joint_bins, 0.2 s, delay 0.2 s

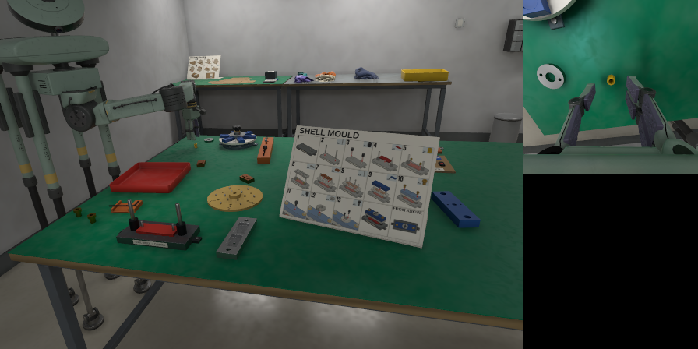R joints -32 97 -91 100 -83 88 121, 299 510 70, 0 0 -100, 19 -98 0, 51. Torso joints 609. Base. Camera 1593 -731 552, -53 76 -38, 83 56 -5

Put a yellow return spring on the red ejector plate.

128 122 123 129 121 124 129 65 128 128 128 128
